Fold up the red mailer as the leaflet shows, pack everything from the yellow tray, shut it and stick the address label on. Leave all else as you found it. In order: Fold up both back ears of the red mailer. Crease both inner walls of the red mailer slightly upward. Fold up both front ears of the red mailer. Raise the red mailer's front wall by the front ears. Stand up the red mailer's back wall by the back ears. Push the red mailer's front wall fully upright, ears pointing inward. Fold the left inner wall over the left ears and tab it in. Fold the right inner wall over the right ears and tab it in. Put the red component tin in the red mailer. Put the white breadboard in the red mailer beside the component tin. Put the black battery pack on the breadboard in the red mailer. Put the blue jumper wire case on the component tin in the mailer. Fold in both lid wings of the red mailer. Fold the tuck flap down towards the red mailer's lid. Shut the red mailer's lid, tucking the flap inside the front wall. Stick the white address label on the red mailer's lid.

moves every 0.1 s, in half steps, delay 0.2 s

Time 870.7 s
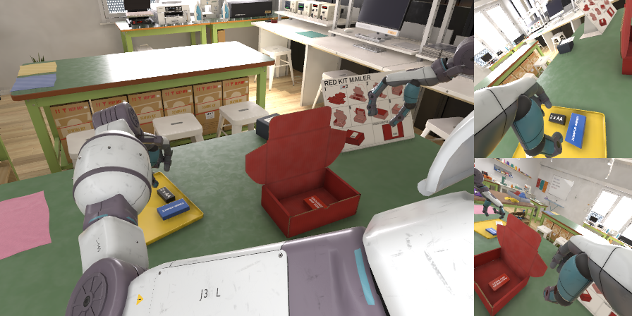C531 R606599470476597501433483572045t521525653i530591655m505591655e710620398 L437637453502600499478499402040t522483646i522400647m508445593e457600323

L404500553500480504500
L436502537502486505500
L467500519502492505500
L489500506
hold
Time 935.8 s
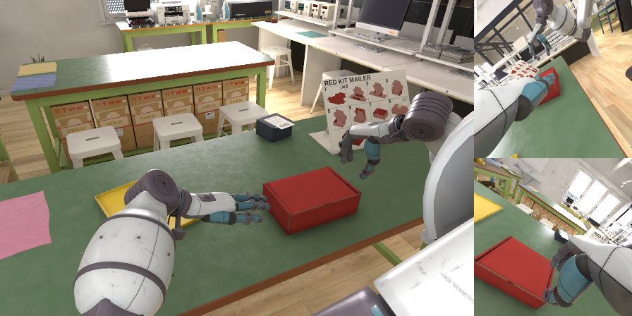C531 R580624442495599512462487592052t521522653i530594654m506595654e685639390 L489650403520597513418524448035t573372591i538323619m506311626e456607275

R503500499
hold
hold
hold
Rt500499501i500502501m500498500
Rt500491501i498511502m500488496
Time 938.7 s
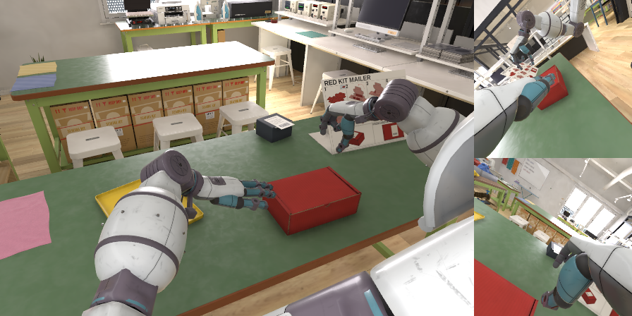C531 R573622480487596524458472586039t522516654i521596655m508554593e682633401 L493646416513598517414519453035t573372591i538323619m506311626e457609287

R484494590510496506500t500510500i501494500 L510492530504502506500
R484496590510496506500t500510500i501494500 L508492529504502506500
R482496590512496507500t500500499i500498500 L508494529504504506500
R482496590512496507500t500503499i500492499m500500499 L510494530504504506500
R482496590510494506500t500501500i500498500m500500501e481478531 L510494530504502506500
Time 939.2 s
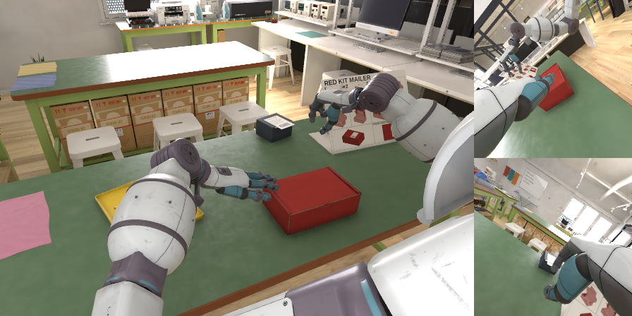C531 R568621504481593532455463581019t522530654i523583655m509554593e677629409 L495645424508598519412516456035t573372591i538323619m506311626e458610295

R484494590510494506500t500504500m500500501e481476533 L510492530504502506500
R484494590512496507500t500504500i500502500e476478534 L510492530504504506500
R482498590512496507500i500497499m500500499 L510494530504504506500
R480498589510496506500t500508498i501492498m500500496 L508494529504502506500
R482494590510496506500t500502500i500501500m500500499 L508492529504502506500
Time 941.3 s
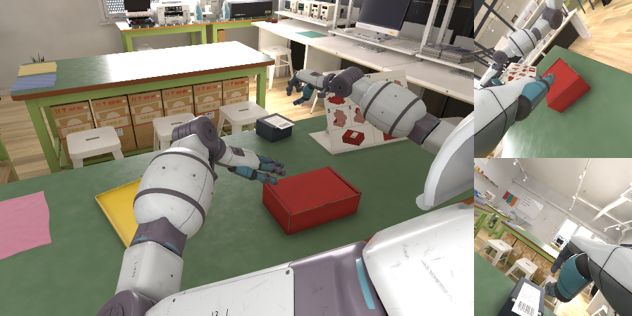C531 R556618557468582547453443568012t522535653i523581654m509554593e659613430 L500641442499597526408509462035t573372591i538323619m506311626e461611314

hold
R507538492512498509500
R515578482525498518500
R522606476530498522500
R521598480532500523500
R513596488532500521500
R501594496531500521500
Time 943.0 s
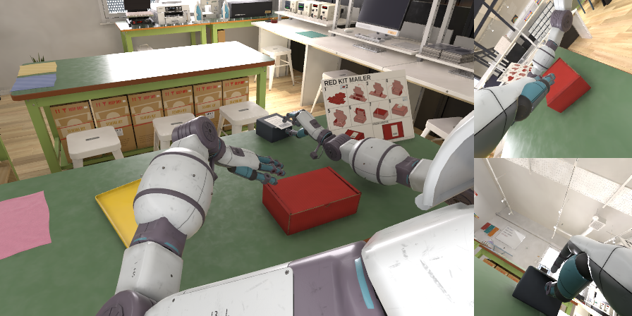C531 R554651561449547572472412538012t522535653i523581654m509554593e646625420 L500641442499597526408509462035t573372591i538323619m506311626e461611314

hold
Ri500497500
Rt499504500i500497500
Ri500497500
Rt500504500i501496500
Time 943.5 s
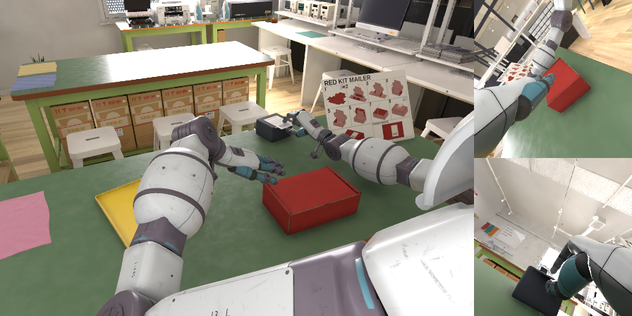C531 R554651561449547572472412538006t522540653i524578655m509554593e646625420 L500641442499597526408509462035t573372591i538323619m506311626e461611314

Rt500504500i500496500
Rt500504500i500496500
Rt500504500i500496500
Rt500504500i500496500
Rt500504500i500496500
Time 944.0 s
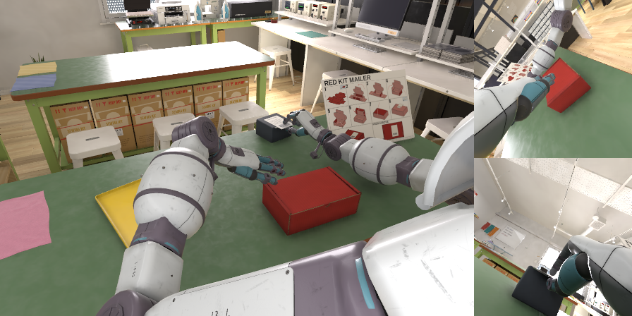C531 R554651561449547572472412538000t521545653i524573655m509554593e646625420 L500641442499597526408509462035t573372591i538323619m506311626e461611314

Rt500504500i500499500
Rt501505498i501495498m500500499
Rt501510496i502488496m500500496
Rt502515494i503482493
Rm500500496
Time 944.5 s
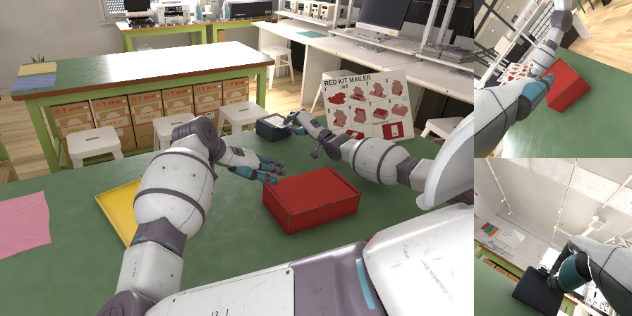C531 R554651561449547572472412538000t522550653i524570655m509554593e646625420 L500641442499597526408509462035t573372591i538323619m506311626e461611314

Rm500500496
Rm500500496
Rm500500496
Rm500500496
hold
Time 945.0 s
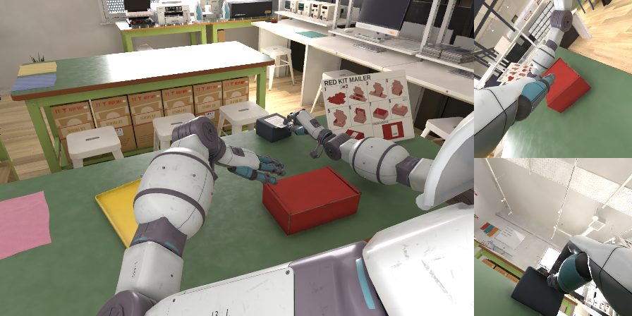C531 R554651562449547572473412538000t522551652i525568654m509555586e646625420 L500641442499597526408509462035t573372591i538323619m506311626e461611314

Rm500500496e494506493
Re485510488
R499504497498500499500e480512486
Rm500501499e480512486
Re480512486
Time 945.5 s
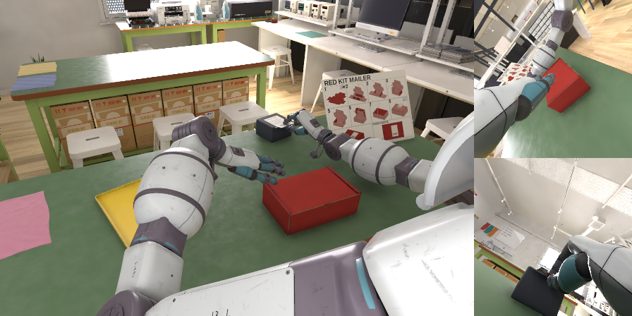C531 R554651562449547572473412538000t522551652i525568654m509555580e645626419 L500641442499597526408509462035t573372591i538323619m506311626e461611314

Re480512486
Re478512485
Re477512487
Re477510487
R499504497e475510486
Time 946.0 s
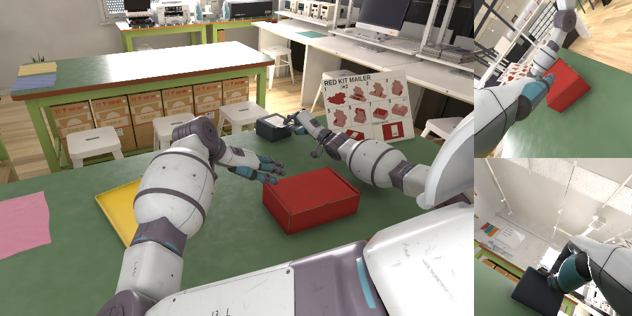C531 R554651562449547572473412538000t522551652i525568654m509556579e639628416 L500641442499597526408509462035t573372591i538323619m506311626e461611314

Re474510485
Re473508487
Re471506486
Re469506486
R500496496e479508488
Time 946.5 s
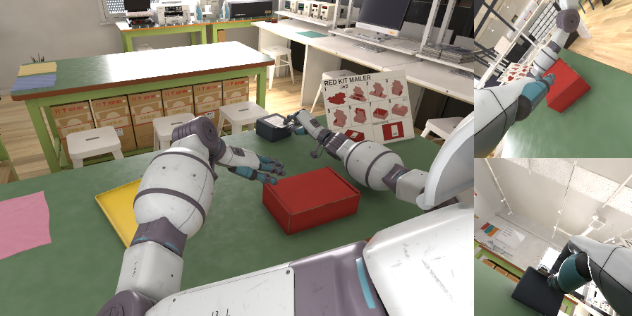C531 R554651562449547572473412538000t522552652i525568655m509556579e633630412 L500641442499597526408509462035t573372591i538323619m506311626e461611314

R502470494e508510490
R506444490e542514493
R514422482e569514495
R516420470
R518426453499502502500
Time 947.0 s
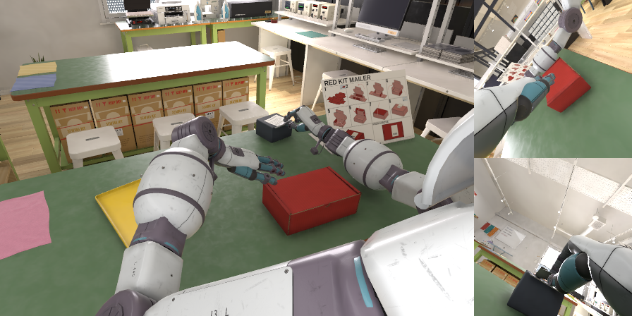C531 R554645561449547572473412539000t522552652i525567654m509556579e632633410 L499641442499597526408509462035t573372591i538323619m506311626e461611314

R518448432
R515466412500504504500
R514480398500506506500
R513490389498506506500
R516490388499506504500e554536422
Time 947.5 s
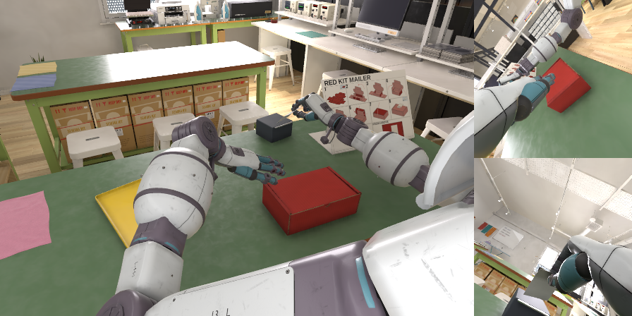C531 R559629546450548573474412540000t521552652i525567654m509556579e657637405 L500641442499597526408509462035t573372591i538323619m506311626e461611314

R516496388498508506500e542536415
R518496389500508506500
R516494388500508506500
R516494388499508504500e522530406
R516494388499508504500e520526405
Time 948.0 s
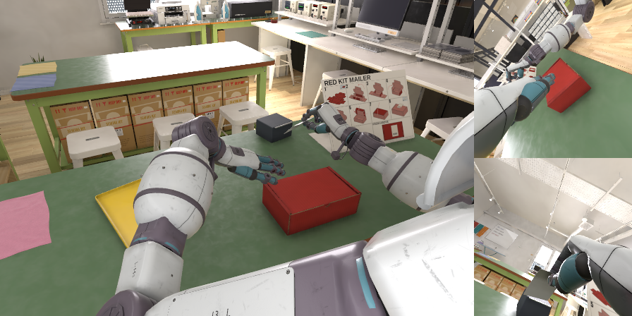C531 R563626516453547574481412544000t521552652i525567654m509556579e671646384 L500641442499597526408509462035t573372591i538323619m506311626e461611314

R518496389499508504500
R516498388498508506500
R516494388499508504500e500520386
R516494388499508504500e498512383
R515496392499508504500e500506386
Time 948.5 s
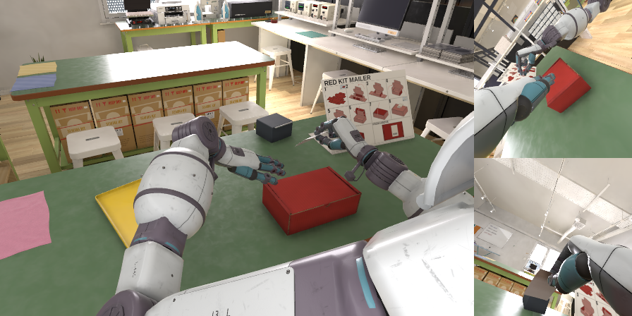C531 R567625485456547576488412547000t521552652i525567654m509556579e675653357 L500641442499597526408509462035t573372591i538323619m506311626e461611314

R510498397499508504500e496502389
R502504408499506504500e501498415
R486510432499506502500e503498449
R471516459499504502500e500500489
R456522487e487504516
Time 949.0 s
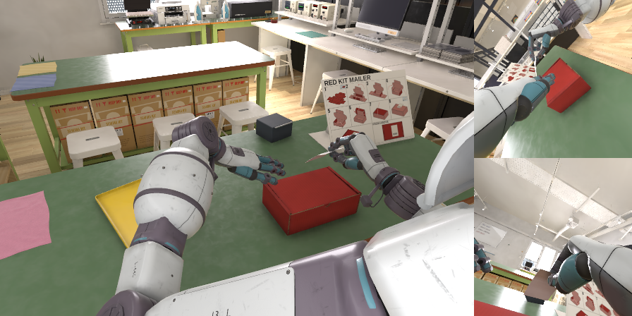C531 R570623457458547578494413549000t521552652i525567654m509556579e677654330 L500641442499597526408509462035t573372591i538323619m506311626e461611314

R454524501e490504537
R468516505e500502539
R486508503e508500529
R496502500e505498515
hold
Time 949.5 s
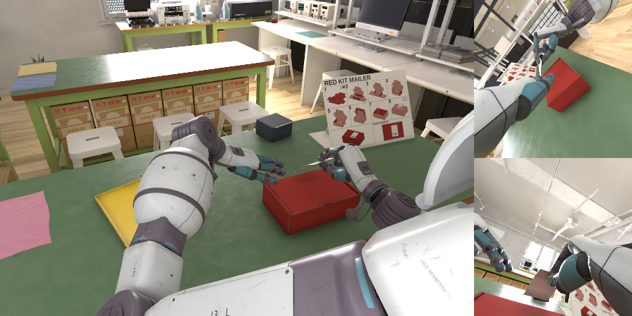C531 R561628452460547579496413549000t521552652i525567654m509556579e676655333 L499641442499597526408509462035t573372591i538323619m506311626e461611314

hold
hold
hold
R504510489500502500500
R507522477500504500500
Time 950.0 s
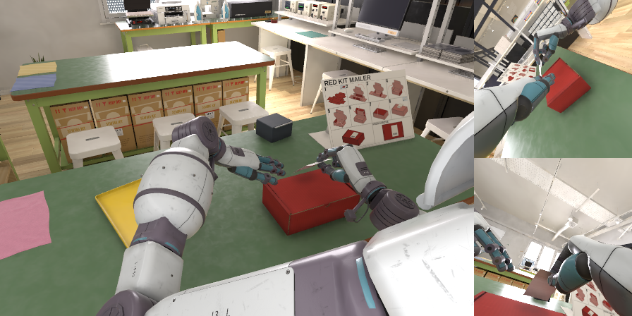C531 R560628452459547579496413550000t521552652i525567654m509556579e677654335 L500641442499597526408509462035t573372591i538323619m506311626e461611314

R507526471500504500500
R508524475
R507526481500502500500
R507528483
R506528485
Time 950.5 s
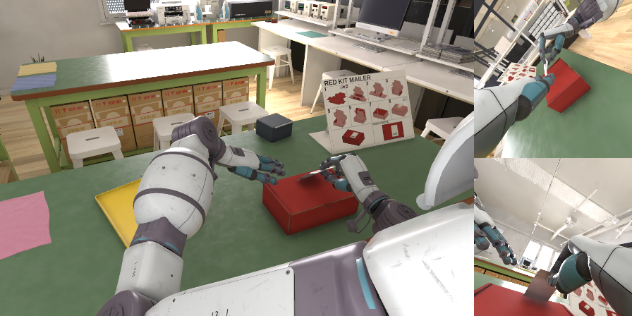C531 R562633447461547579497413550000t521552652i525567654m509556579e677654328 L500641442499597526408509462035t573372591i538323619m506311626e461611314

R506528485
R505530487t503512496i503484494e515496495
R504530489
R503530493
R503530493
